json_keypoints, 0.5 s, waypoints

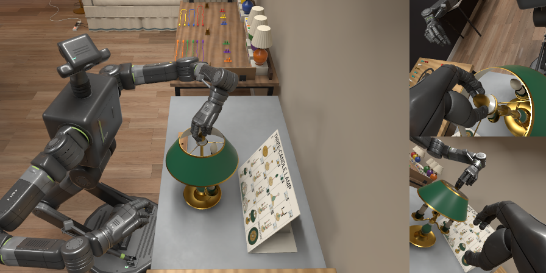R 332 -374 340, 35 54 -76, 41 64 65, 49, tips 15 15 124, 24 79 125, 6 78 125, -10 40 66, -22 39 60. L 457 -19 371, -1 0 -100, 54 84 -1, 19, tips 16 -30 124, 24 -64 125, 6 -64 125, -10 -43 56, -22 -42 51. Base. Camera 612 -890 1197, -12 72 -69, 99 16 0
{"right": {"points": [290.6, -439.8, 431.1, 318.2, -396.6, 317.3, 346.6, -352.3, 361.8], "thumb": [15.0, 14.8, 124.0], "index": [23.6, 78.9, 125.1], "middle": [6.3, 78.5, 125.3], "ring": [-9.9, 40.0, 65.6], "little": [-21.6, 38.8, 59.6]}, "left": {"points": [457.2, -18.4, 491.0, 467.1, -2.3, 370.9, 446.0, -35.2, 371.2], "thumb": [16.1, -29.8, 124.1], "index": [24.1, -63.7, 125.5], "middle": [6.3, -64.2, 125.3], "ring": [-9.7, -43.1, 55.8], "little": [-21.9, -41.8, 51.0]}, "base": [0.0, 0.0, 0.000]}

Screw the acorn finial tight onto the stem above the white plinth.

{"right": {"points": [289.5, -439.0, 431.4, 317.6, -396.3, 317.5, 346.3, -352.2, 362.0], "thumb": [15.1, 15.0, 124.0], "index": [23.5, 78.5, 125.1], "middle": [6.3, 78.2, 125.2], "ring": [-9.9, 40.0, 65.7], "little": [-21.4, 38.8, 59.6]}, "left": {"points": [457.3, -18.4, 491.0, 466.5, 0.9, 371.0, 446.8, -37.3, 371.1], "thumb": [16.0, -28.4, 124.1], "index": [24.4, -66.4, 125.6], "middle": [6.3, -66.9, 125.9], "ring": [-9.8, -43.3, 55.6], "little": [-21.5, -41.8, 51.0]}, "base": [-0.5, 0.3, 0.000]}
